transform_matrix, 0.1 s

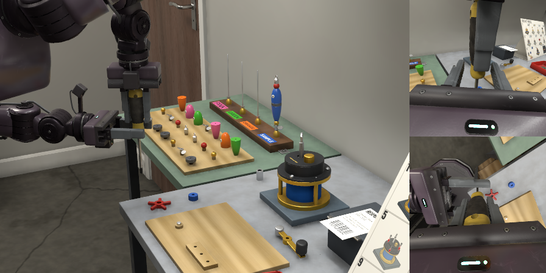R 327 -129 188, -1 0 -100, 58 -81 -1, 33. L 333 -137 159, 50 -87 1, -87 -50 0, 49. Base. Camera -629 -1207 693, 69 63 -36, 67 -75 -4
right matrix: 0.812 0.584 -0.006 0.327 0.584 -0.812 0.004 -0.129 -0.002 -0.006 -1.000 0.188; gripper: 0.033
left matrix: -0.007 -0.866 0.500 0.333 0.003 -0.500 -0.866 -0.137 1.000 -0.005 0.006 0.159; gripper: 0.049
base: 0.000 0.000 0.000

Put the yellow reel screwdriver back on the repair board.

right matrix: 0.812 0.584 -0.006 0.327 0.584 -0.812 0.004 -0.129 -0.003 -0.006 -1.000 0.188; gripper: 0.000
left matrix: -0.006 -0.866 0.500 0.333 0.002 -0.500 -0.866 -0.137 1.000 -0.004 0.005 0.159; gripper: 0.009
